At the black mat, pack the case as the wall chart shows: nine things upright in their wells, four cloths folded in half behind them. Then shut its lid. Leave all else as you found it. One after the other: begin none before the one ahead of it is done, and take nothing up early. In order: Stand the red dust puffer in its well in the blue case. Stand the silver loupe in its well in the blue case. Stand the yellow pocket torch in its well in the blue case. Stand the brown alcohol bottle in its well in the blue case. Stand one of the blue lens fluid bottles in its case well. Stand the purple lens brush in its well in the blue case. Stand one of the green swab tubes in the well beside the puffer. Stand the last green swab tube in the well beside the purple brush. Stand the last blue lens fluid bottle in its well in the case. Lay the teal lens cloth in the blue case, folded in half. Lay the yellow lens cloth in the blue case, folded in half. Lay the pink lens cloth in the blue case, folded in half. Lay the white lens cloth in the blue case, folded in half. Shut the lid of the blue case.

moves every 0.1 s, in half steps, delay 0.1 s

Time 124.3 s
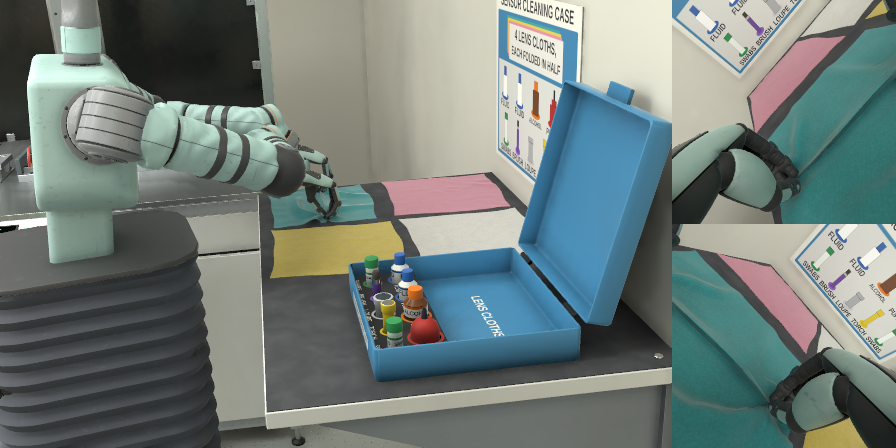C520 R485643660510599501599490509000t514538602i517546604m503546604e469595584 L480643708510600501401510491001t513465603i518452605m504451605e382596725

R491500496498500508500t499485502i500511501m500509501 L492500498500500507500t500519502i500491500m499491500
R492498498500500512500t499482503i500510501m500510501e503492501 L494500497498500513500t500520502i500495500m500494500
R495500499499500514500t499481502i500510500m500508500 L495500499499500514500t500521501i500497500m500496500
R499498498499500514500t499482502i500507500m500504500 L496500498499500514500t500519501
Rt500484501i500503500m500501500
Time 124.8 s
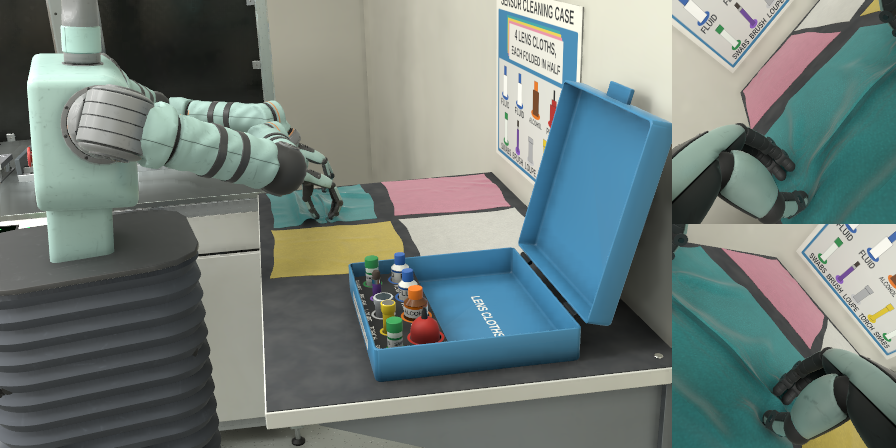C520 R483643660501600500600499509021t513524604i518558605m503558605e469594584 L479643707501600500400501491026t513481604i518442606m503442605e383594726

R497500499499500503500t500489500 Lt500505500i500502499
Rt500497500i500503500m500501500 Lt500487499i500506499m500503499
Rt501513499i500497500m500498500 Lt501474496i500512497m500506498
Rt502525495i500491498m500495498 Lt502467492i499516495m501510497
Rt503532491i499484496m500492498 Lt502475492
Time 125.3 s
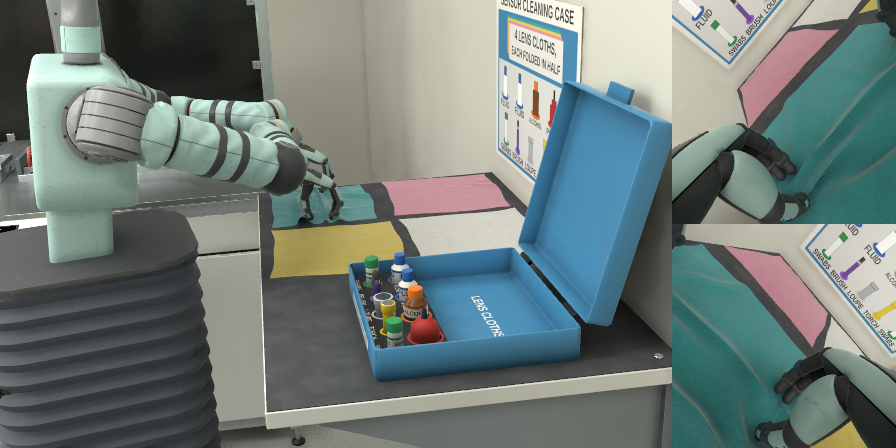C520 R483643660499600500600501509028t513518604i518559605m503558605e469594584 L478643707499600500400499490015t513474603i518450604m503444604e385593726

L499498498t501489497i500506498
R498498497t501510497i500493498 Lt500500501i500501500m500502500
Rt498479506i501510503m500505502 Lt500504502i500499501
Rt497474507i501512504 Lt499505502i500498501m500501501
Rt498477505i501511503 Lt500505502i500498502
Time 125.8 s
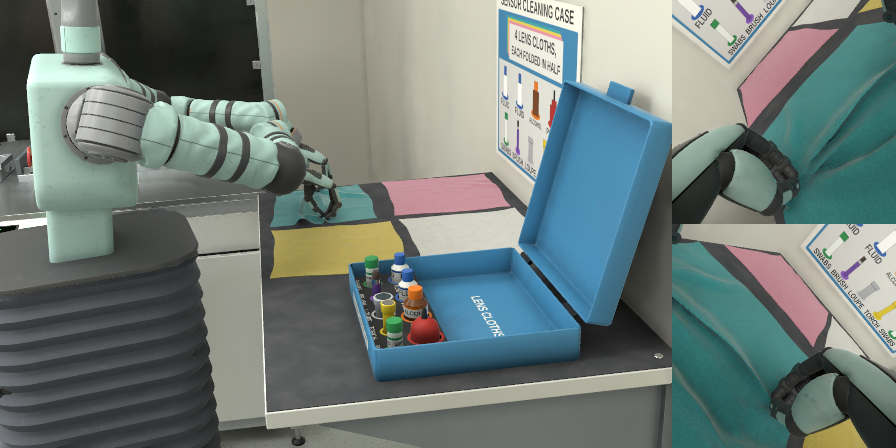C520 R483643660499600500600501509005t514534602i517551604m503553604e470594584 L478643708499600500400499490000t513465601i517455603m504450603e385593726

Rt499492501m500504501 Lt500504502
Rt500497500i500507501 Li500499501
Ri500507501
Rt500501500i500507501 Lt500501501
Rt500502500i500507501 Lt500502501i500498501m500500501
hold
Ri501507501
Rt500502500
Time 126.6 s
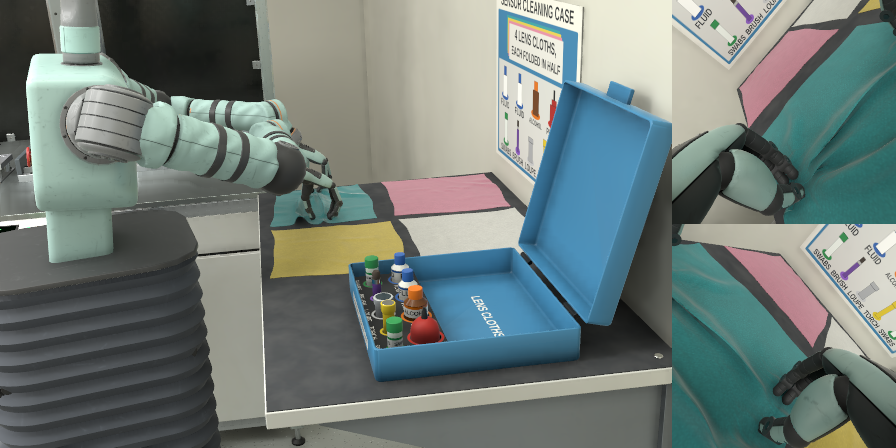C520 R483643660499600500600501509024t512521604i518557605m503557605e470594584 L478643708499600500400499490006t513470604i517453605m504451605e385593726

Rm501500501
hold
Ri500506501
Rm500501500 Lt499501500
Rt500499500
Ri500504501
Rm499501500
hold
Ri500503501
hold
Rm500499500
Ri500503501
hold
Ri500503501
hold
Ri500502500
hold
Lt500502500
Lt500503501i501496501m500497501
Lt500505501i501493501m500494501
Li500492501
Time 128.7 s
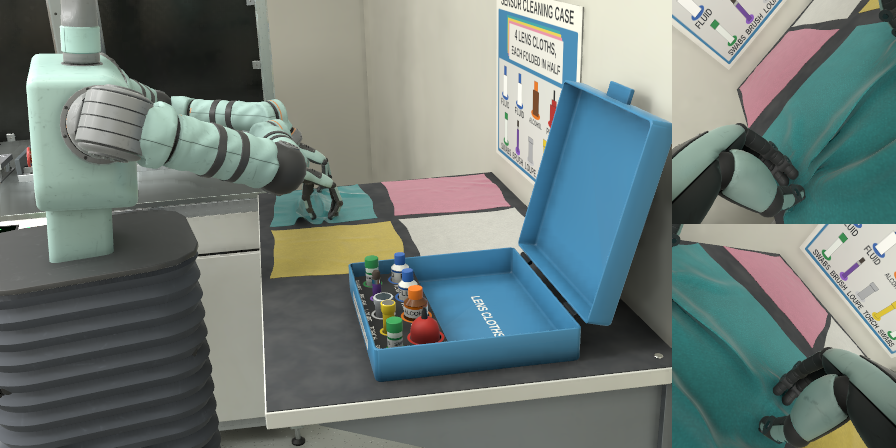C520 R483643660499600500600501509023t512521604i518558606m503557605e470594584 L478643708499600500400499490007t513472604i517453605m504451605e385593726

Lt500506500i500492500m499494500
Li500493500m499495500
Ri500501500 Lt500505500i500494501m499495501
Lt500505500i500494501
Lt500510500i500490501m500491501
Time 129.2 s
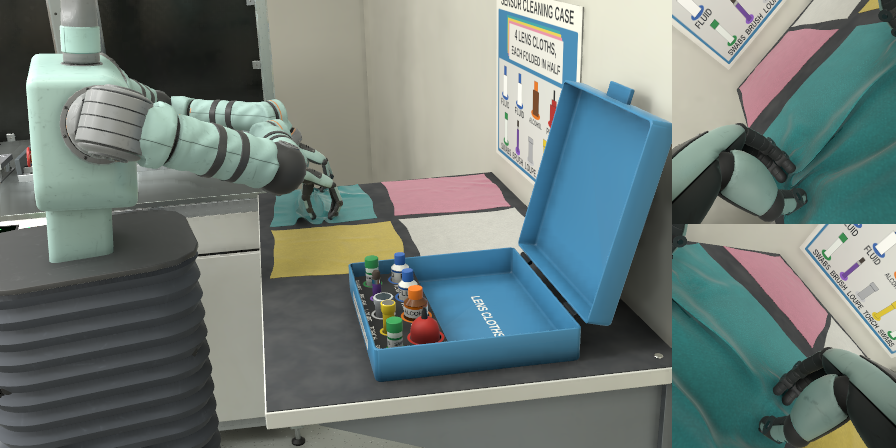C520 R483643660499600500600501509023t512521604i518558605m503557605e470594584 L478643707499600500400499490018t513476604i518446604m503445604e385593726

Lt500507501i500489501m500491501
Lt500503500i500489500m500491500
Lm500493500
Ri501500500 Lt500503500i501488500m501490500
Lm501491501
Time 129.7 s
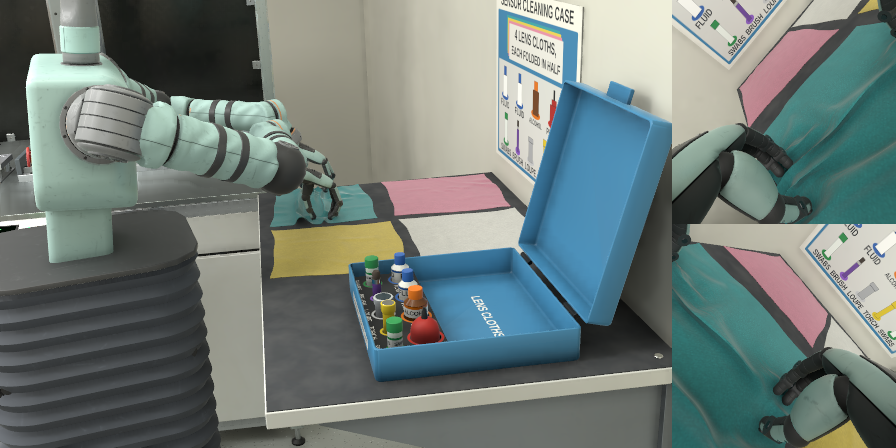C520 R483643660499600500600501509024t512521604i518558605m503557605e470594584 L478643707499600500400499490033t513483604i517437605m503437604e385593726

Rm501501500 Lt500504500i501491500
R499500498 Li500493500m500495501
Lt500505500i500492500m500492501
Ri500500501 Lt500503500i500496500m500493501
Lt500506500i500494499m500488500
